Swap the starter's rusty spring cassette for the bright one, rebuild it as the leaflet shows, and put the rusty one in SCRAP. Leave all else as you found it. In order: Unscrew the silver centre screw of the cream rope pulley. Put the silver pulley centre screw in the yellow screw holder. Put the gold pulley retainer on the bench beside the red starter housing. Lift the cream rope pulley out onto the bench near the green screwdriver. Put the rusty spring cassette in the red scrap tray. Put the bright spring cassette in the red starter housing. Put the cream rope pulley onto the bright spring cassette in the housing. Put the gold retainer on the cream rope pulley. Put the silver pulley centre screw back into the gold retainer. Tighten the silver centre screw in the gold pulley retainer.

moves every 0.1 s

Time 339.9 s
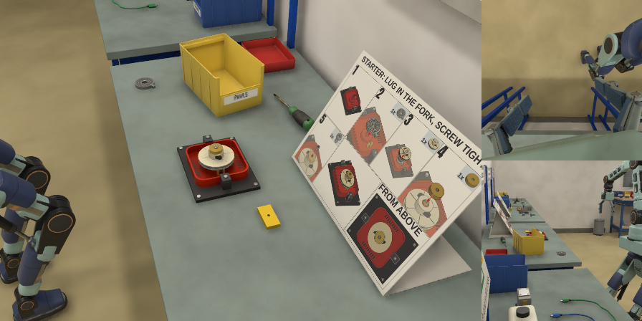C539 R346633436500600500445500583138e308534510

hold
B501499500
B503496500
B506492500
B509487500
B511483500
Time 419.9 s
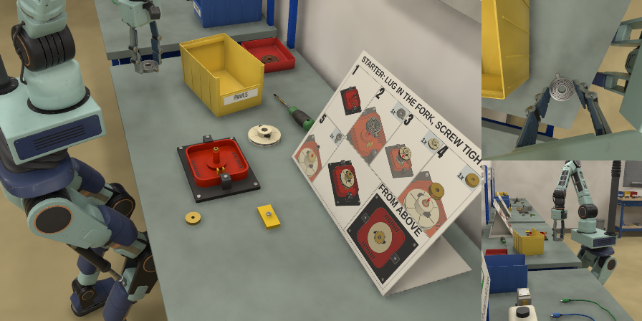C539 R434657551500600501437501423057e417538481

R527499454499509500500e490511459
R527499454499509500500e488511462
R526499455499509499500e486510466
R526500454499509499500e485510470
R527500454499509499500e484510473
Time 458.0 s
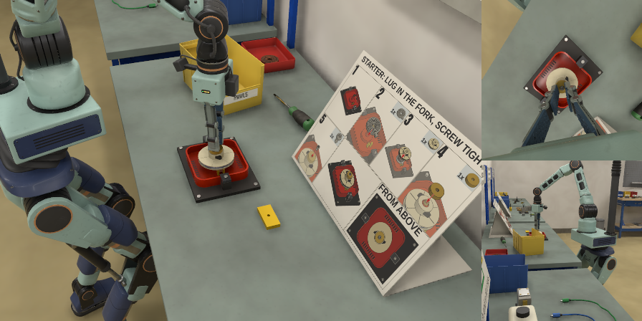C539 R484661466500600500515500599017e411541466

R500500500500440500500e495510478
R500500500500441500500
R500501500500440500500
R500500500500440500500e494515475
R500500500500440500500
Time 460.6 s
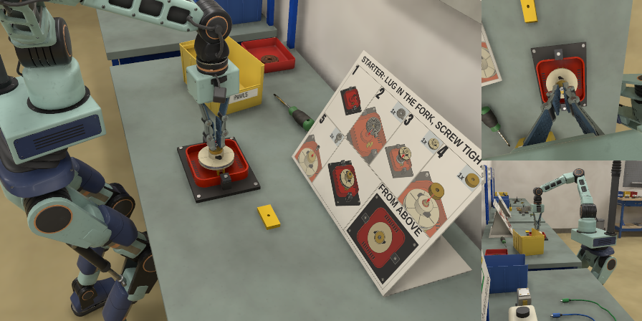C539 R484661466500600501406500465010e406558441

R500500500499559501500
R500500500500560500500
R500500500500560500500e504481526
R500500500500560501500
R500500500500559501500e507486524
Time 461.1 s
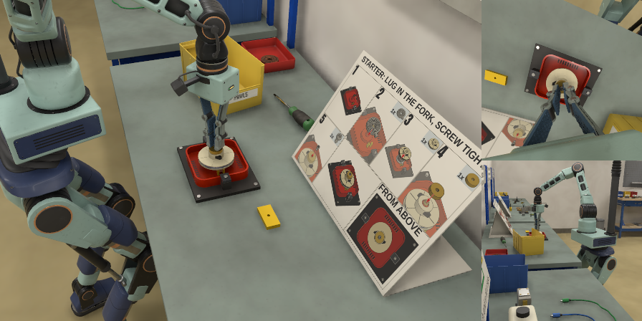C539 R484661466500600501427499569010e408547454

R500501500499560500500
R500501500499560500500e506489523
R501501500500559501500
R501501500500560501500
R501501500499560500500e506493519
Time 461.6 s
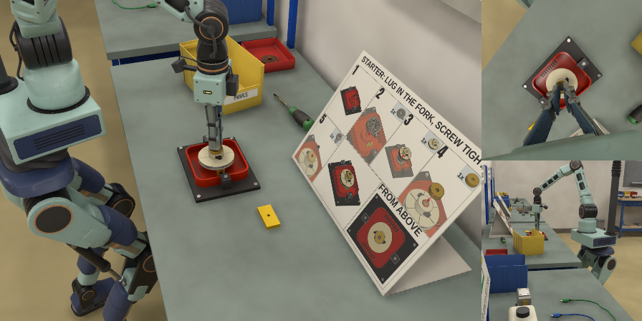C539 R484661466499600501531500595009e412542467

R501501500499560500500
R501501500500560500500
R501501500500560500500
R500501500500560500500e504497513
R500501499500560500500
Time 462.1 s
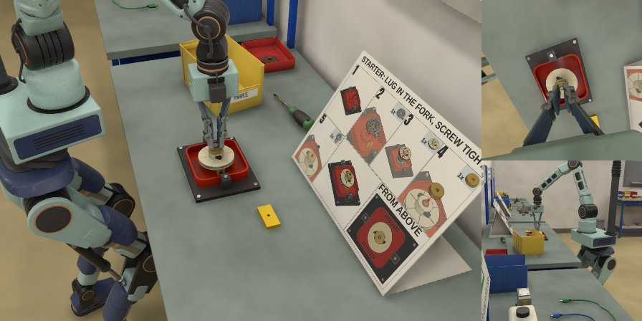C539 R484661466500600501599500514009e414539475

R500501500500561500500
R500501500499559501500e504498510
R500501500499560501500
R500501500500556500500
R500501500500537500500
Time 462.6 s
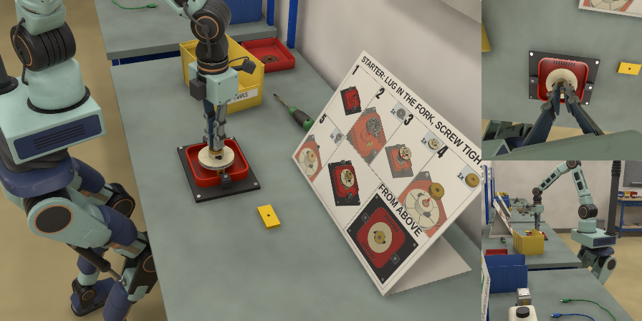C539 R484661466500600500557500418009e416538482

R500501500500514500507
R500501500500502500500
R500501500500498500500
hold
hold
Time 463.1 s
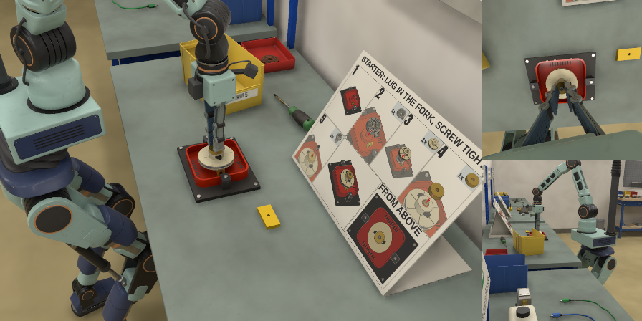C539 R484661466500600500547500412017e416538482

hold
hold
R500500500500475500500
R500500500500450500500e496502489
R500500500500440500500
R500500499500440500500
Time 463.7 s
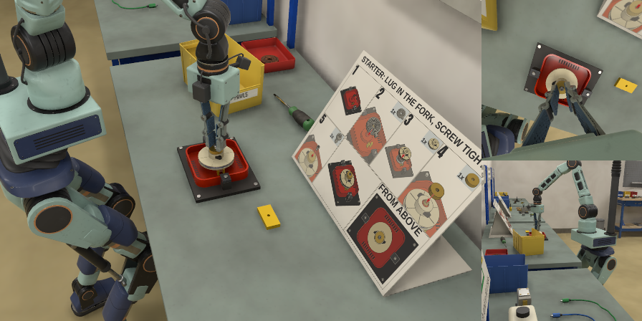C539 R484661466500600500588500453017e415538479

R500500500500440500500e496502487
R500500500500439500500
R500500500500440500500
R500500500500440500500e495504485
R500500500501440500500
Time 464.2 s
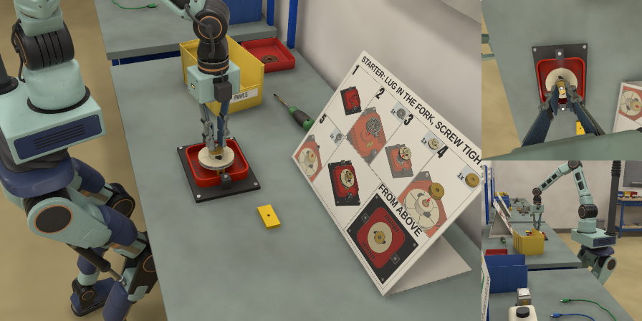C539 R484661466500600500581501559017e413540472

R500500499501441500500
R500500500500440500500e495506481
R500500500500440500500
R500500500500440500500
R500500500500440499500e493511478
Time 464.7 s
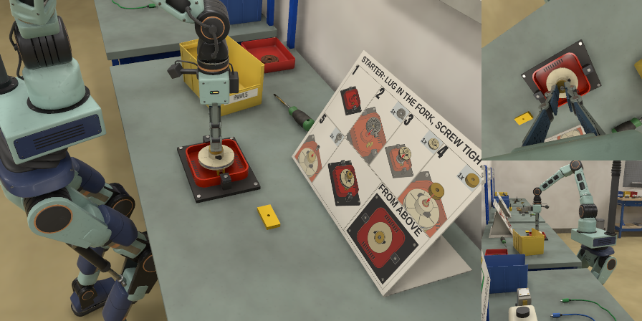C539 R484661466500600500481500598017e411543462

R499500500500440500500
R499501499500441500500
R501501500500440500500e495517473
R500500501500440500500
R500500500500439500500
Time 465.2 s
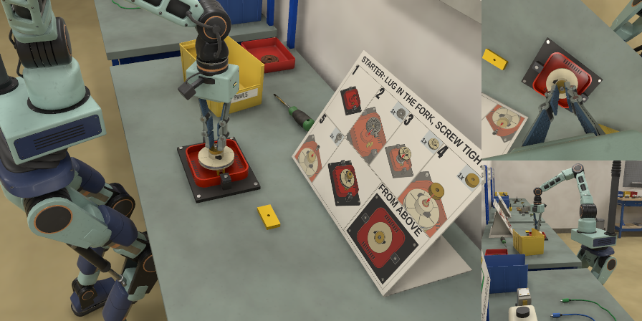C539 R484661466500600500403500526017e407551448

R500500500500440500500e496522474
R500500500500441500500
R500500499500441500500
R500501500500440500500e499525476
R500501500500444500500
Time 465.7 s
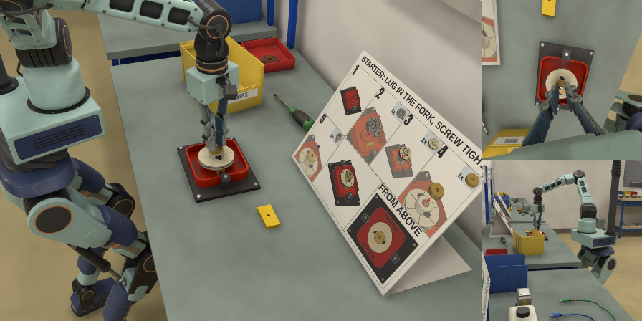C539 R484661466500600500434500425017e406564435

R500500500500464500500
R500500500500486500491
hold
R500500500500501500500
hold
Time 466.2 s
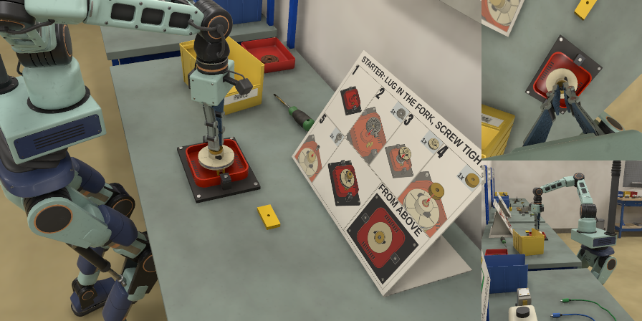C539 R484661466500600500462500407010e406567432

hold
R500500499500501500497
hold
hold
R500500499500525500500
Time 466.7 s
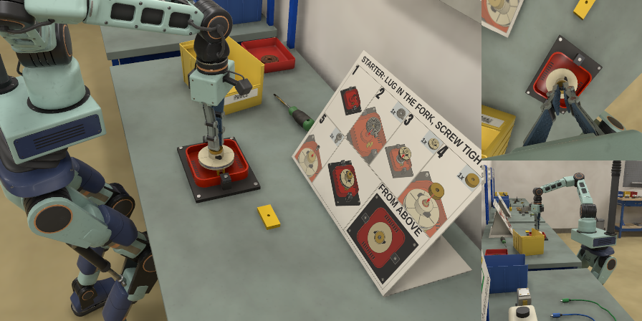C539 R484661466500600500461500408009e406567432

R500500499500550500500e500480516
R500500499500559500500
R500500500500561501500
R500500500499561501500e504477525
R500500500499561501500
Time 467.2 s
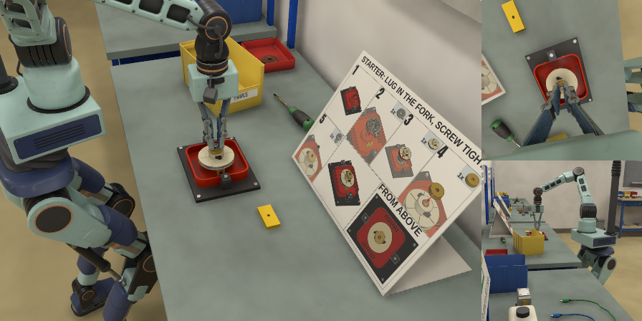C539 R484661466500600500401500486009e407556443

R500500500500560500500
R500500500500560500500e505481526
R500500500500560501500
R500500500500560501500
R500500500499559501500e506487524
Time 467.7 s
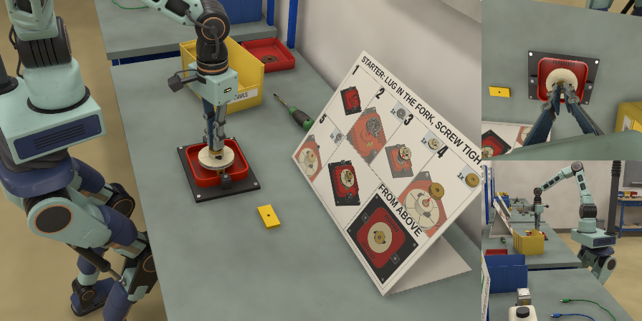C539 R484661466500600501445499583009e409546457

R500500500499560501500
R500500500500560500500
R500500500500560500500e505492519
R500500500499560501500
R500500500499559501500
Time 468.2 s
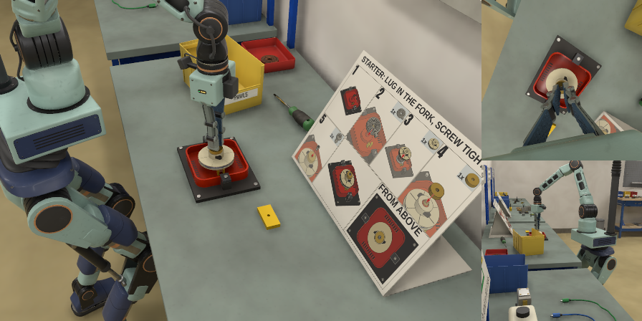C539 R484661466500600500552500585009e412541469

R500501500500559500500e504496515
R500501500500560500500
R500501500500560500500
R500501500499560500500e504497512
R500500500499560500500
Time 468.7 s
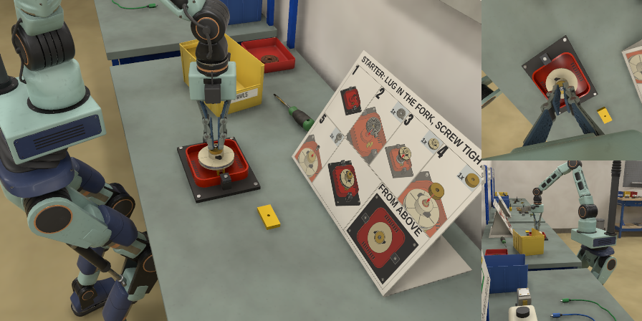C539 R484661466500600500600500491009e414538477

R500500500500560500500
R500500500500560500500
R500500500500556501500
R500500500500536501500e502500503
R500500500500515500507
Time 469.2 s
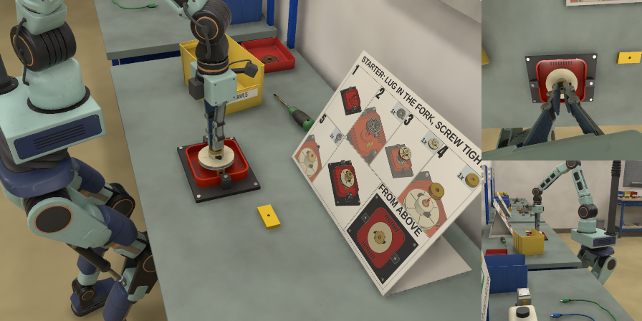C539 R484661466500600500549500413009e416538482

hold
R500501500500498500500
hold
hold
hold
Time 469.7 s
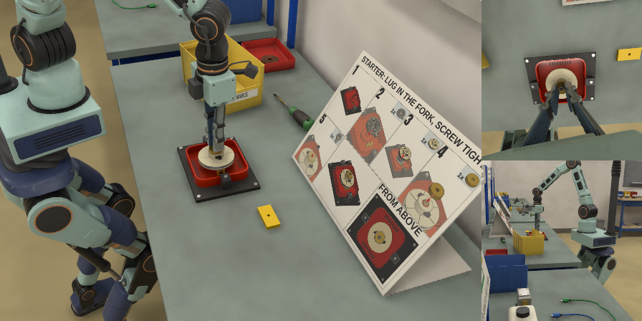C539 R484661466500600500547500412016e416538481

R500500500500475500500
R500500500500450500500
R500500500500441500500
R500500500500440499500e495502487
R500500500500440499500
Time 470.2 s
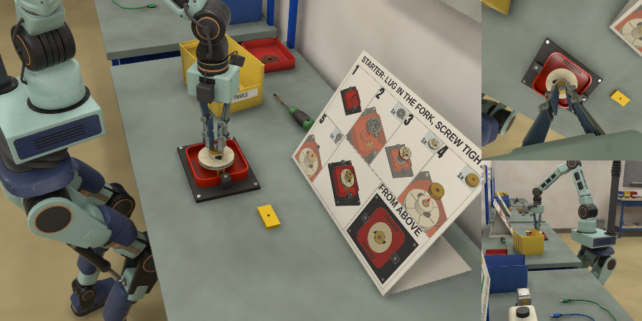C539 R484661466500600500596500473016e415538478

R500500499500440500500
R500500500500439500500e496504485
R500500500500441500500
R499500500500441500500
R501500500500440500500e495507482
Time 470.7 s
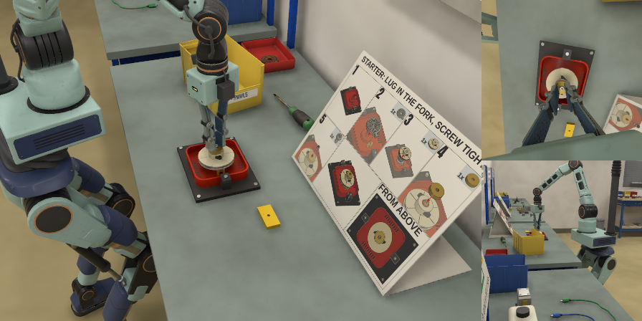C539 R484661466500600500566500575016e413540471

R500500500500440500500
R500500499500440500500
R500500500500440500500e495509478
R500500500500441500500
R499501500500441500500e495513475
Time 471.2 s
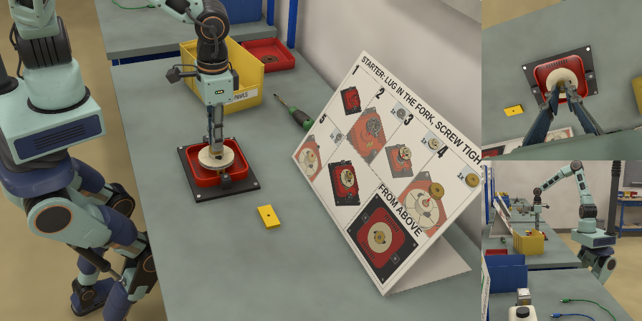C539 R484661466500600500460500592016e410545459

R500501500500440500500
R500500499500439500500
R500500500500441500500e495518474
R500500501500440500500
R500500500500440500500
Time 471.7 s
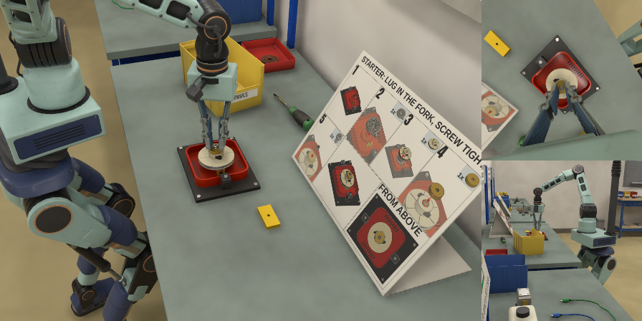C539 R484661466500600500400500504016e407554446

R500500500500440500500e497523475
R500501500500441500500
R500501499500440499500
R500500500500444499500e498523480
R500500500500464500500
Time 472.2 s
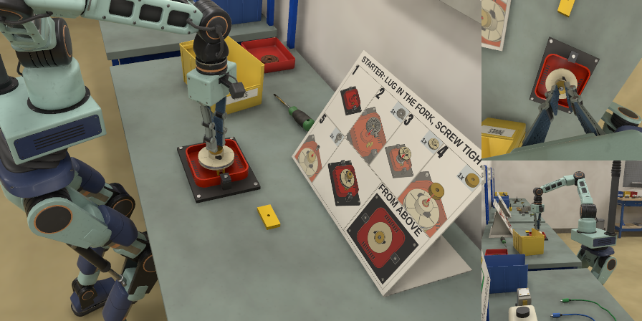C539 R484661466501600500451500413016e406566433

R501500500500486500491
hold
R500500500500501500500
hold
hold
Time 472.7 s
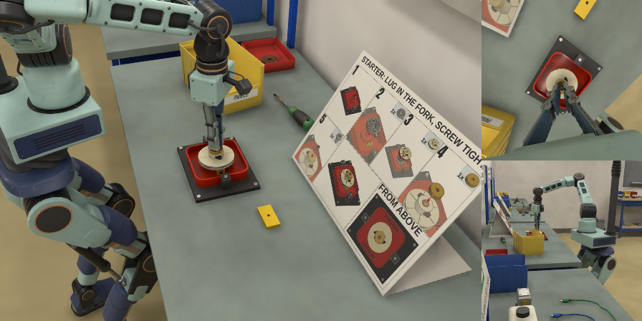C539 R484661466500600500462500408010e406568432

R499500499500501500497
hold
hold
R500500500500525501500
R500500500500550501500e502480517
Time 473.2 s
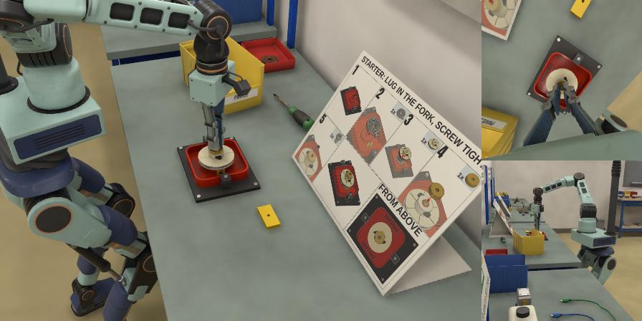C539 R484661466500600501448501414009e406566434

R499500500500559501500
R499500500500560500500
R500500500499560501500e504477524
R500500500499560501500
R500501500500560501500
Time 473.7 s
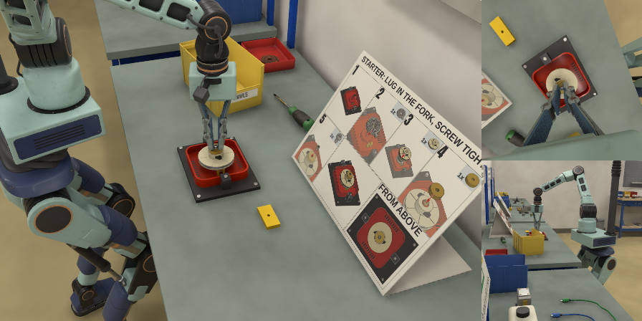C539 R484661466500600500400500509009e407553446

R500501500500560500500e505482525
R500501500500560500500
R500501500499559501500
R501501500499560501500e507488524
R501501500500560500500
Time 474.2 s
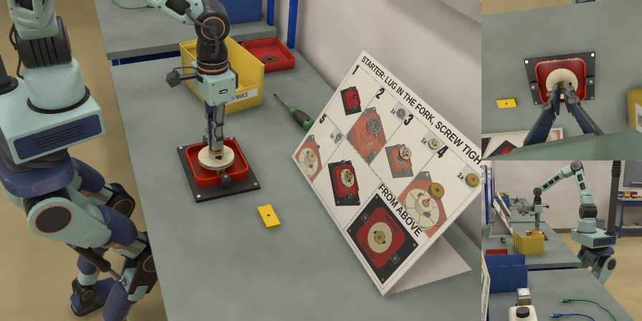C539 R484661466500600500465500594009e410545460

R501501500500560500500
R501501500500560501500e506492519
R501501500500560500500
R501501500499560500500
R501501500499560501500e505495515
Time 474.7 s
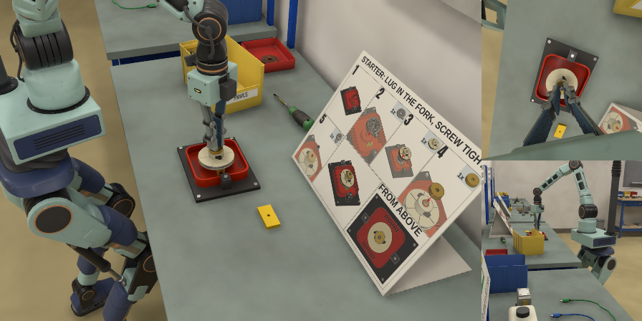C539 R484661466500600500570500572009e413540471

R501501499500559500500
R501501499500559500500
R501501499499560500500e504497513
R500501499499560500500
R500501499499560500500
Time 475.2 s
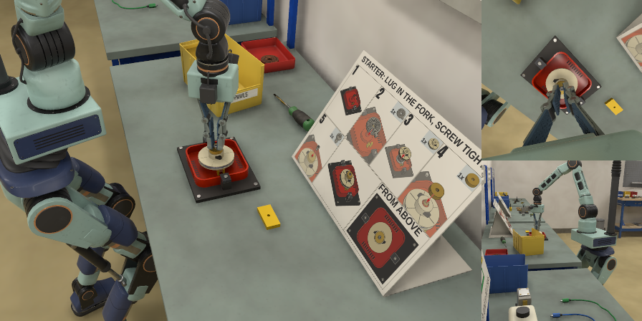C539 R484661466500600500595500469009e415538478

R500501500500560500500
R500501500500555500500e503499508
R500500500500535501500
R500500500500513501507
hold
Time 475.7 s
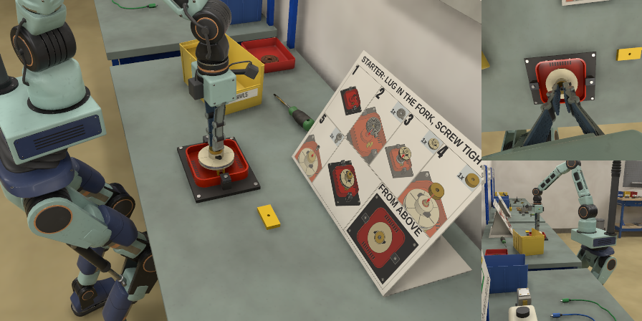C539 R484661466500600501546501411011e416538482

R500501500500499500500
hold
R500500500
hold
hold
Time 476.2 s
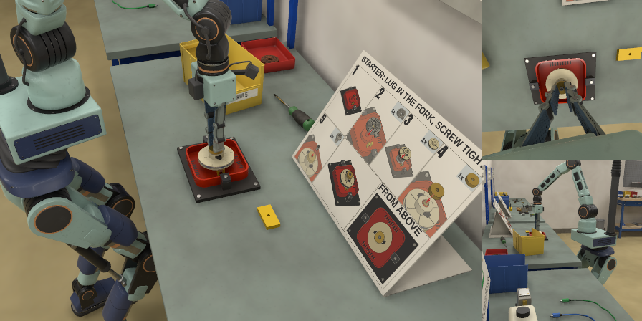C539 R484661466500600501547501412017e416538482

R500500500500475499500
R500500500500450499500
R500500499500441500500e496502488
R500500500500441500500
R500500500500440500500
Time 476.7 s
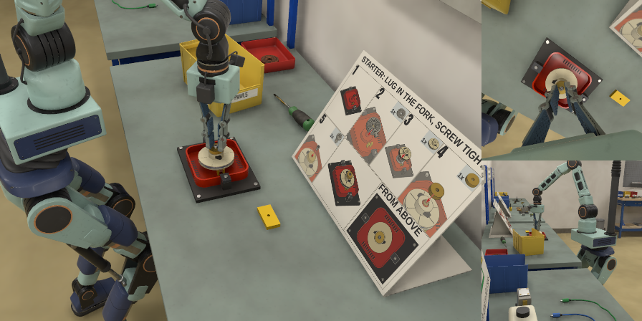C539 R484661466500600500596500474017e415538478

R499500500500440500500e496503486
R500501500500440500500
R500501499500441500500
R500500500500440500500e495505483
R500500500500441500500
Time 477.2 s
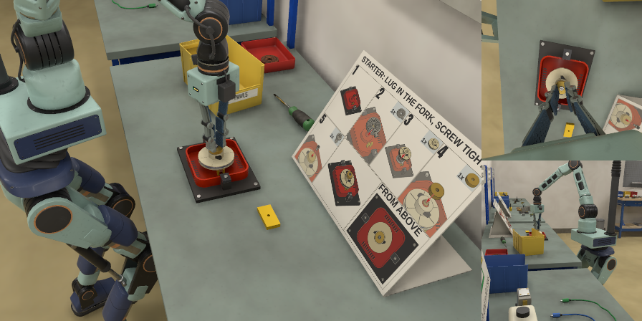C539 R484661466500600500565501576017e413540470

R500500500500441500500
R500500500500440500500e494508479
R500500500501440500500
R500500499501440500500
R500500500500440500500e495512477
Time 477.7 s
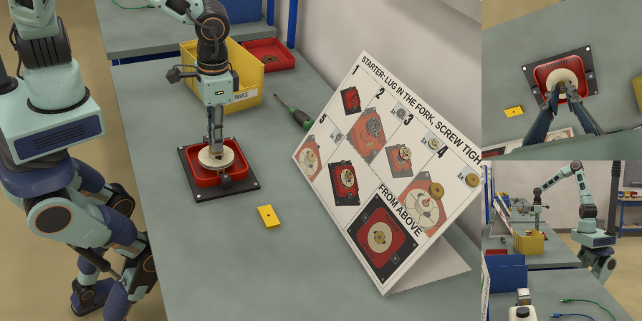C539 R484661466500600500461500592017e410545459

R500500500500440500500
R500501500500440500500e494516474
R500501500500439499500
R499500500500440499500
R500500500500441500500e496521474
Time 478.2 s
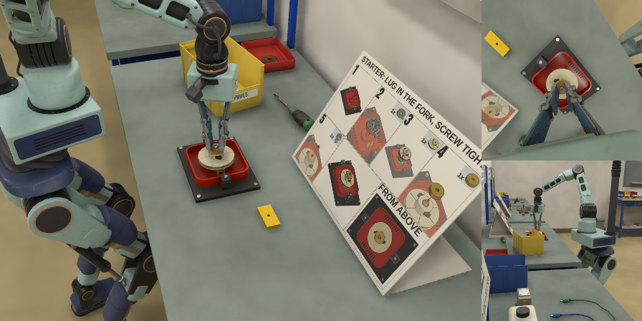C539 R484662466500600500400500504017e407553446

R500500500500440500500
R501501499500439500500
R500500500500440500500e499525478
R500500500500445500500
R500500500500464499500
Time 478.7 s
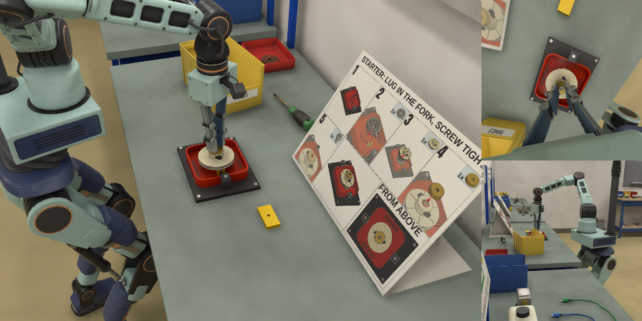C539 R484662466500600500451500413017e406566433

R500500500500485500491
R500500501500498500500
R500500500500502500500
hold
R500500499
